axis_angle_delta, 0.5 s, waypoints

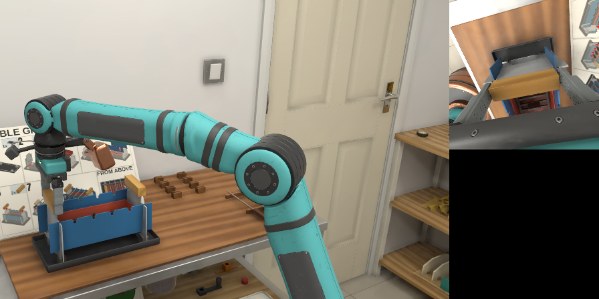R 690 477 163, 0 2 -100, 100 5 1, 99. Camera -498 699 742, 81 -48 -35, -50 -87 6

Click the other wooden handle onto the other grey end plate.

position: 0.0 0.0 1.2; rotation: 0.46 0.89 -0.02 0.4; gripper: 10.8
